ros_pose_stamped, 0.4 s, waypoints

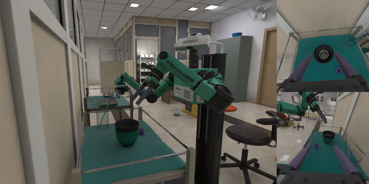R 496 -87 966, -1 95 -30, 100 1 0, 80. L 505 188 997, 67 0 -74, 0 -100 0, 80. Camera 703 896 1164, -28 -94 -17, -96 29 -1
right_pose: {position: {x: 0.4962, y: -0.0873, z: 0.9660}, orientation: {x: -0.568, y: -0.572, z: -0.417, w: 0.420}}
right_gripper: {position: 0.0800}
left_pose: {position: {x: 0.5050, y: 0.1881, z: 0.9974}, orientation: {x: -0.933, y: 0.000, z: -0.359, w: 0.000}}
left_gripper: {position: 0.0797}

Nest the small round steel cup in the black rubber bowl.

finished: true
